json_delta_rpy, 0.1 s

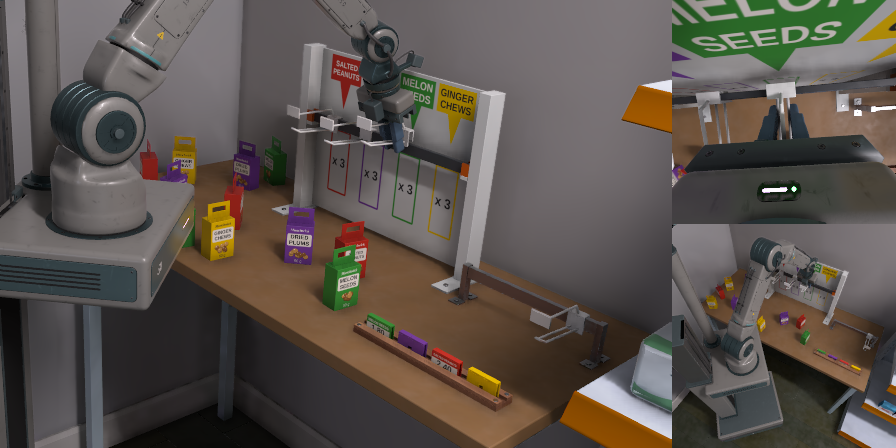R 529 388 235, 26 27 -93, 72 -69 0, 16. Base. Camera 458 -1290 707, -2 93 -36, 100 5 8

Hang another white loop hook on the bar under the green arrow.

{"arm": {"position": {"x": -0.2, "y": 0.1, "z": -4.3}, "rotation": {"roll": 0.2, "pitch": -0.2, "yaw": 0.2}, "grip": 0.00}}
